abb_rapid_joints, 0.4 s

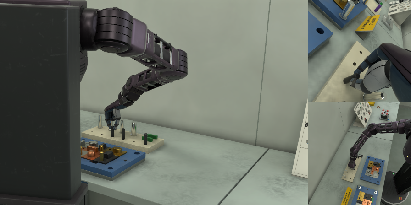R joints 66 31 -96 71 100 -34 -40, 538 -59 882, 0 0 -100, 38 92 0, 2, tips 13 28 104, 13 48 105, 5 37 58, -8 34 52, -17 33 47. Torso joints 779. Base. Camera -949 -392 1371, 96 11 -25, 13 -99 3
MoveAbsJ [66.0,31.1,-96.4,71.2,100.2,-33.9,-39.8], vmax, fine, tool0;
g_MoveTo 2.0;
Set_thumb [12.6,27.9,104.3];
Set_index [13.3,47.9,105.4];
Set_middle [5.1,37.0,58.1];
Set_ring [-7.9,33.9,52.0];
Set_little [-17.2,32.7,47.0];
Set_torso [779.0];
Set_base [0.0,0.0,0.0];

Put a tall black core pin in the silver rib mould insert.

MoveAbsJ [70.7,34.1,-97.6,79.3,96.2,-35.4,-31.3], vmax, fine, tool0;
g_MoveTo 0.0;
Set_thumb [13.6,36.7,101.3];
Set_index [15.4,38.9,102.4];
Set_middle [5.1,37.0,54.5];
Set_ring [-8.8,33.9,49.4];
Set_little [-17.2,32.7,44.5];
Set_base [0.0,0.1,0.0];
